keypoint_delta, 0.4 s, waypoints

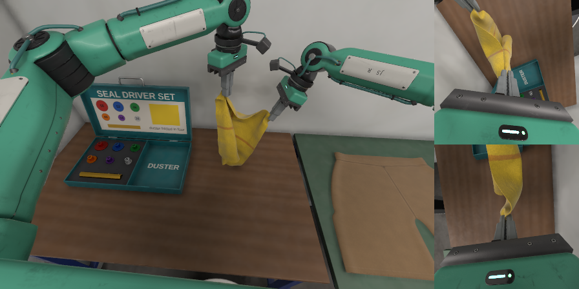R 185 399 497, -40 92 -2, 1 3 100, 2. L 28 303 494, 0 100 -1, -64 -1 -77, 2. Base. Head 5 47. Camera 682, 0 74 68, 100 0 0

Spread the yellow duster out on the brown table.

R513467535542514507544514498 L492521548497499509501499490 B500500500 E501500
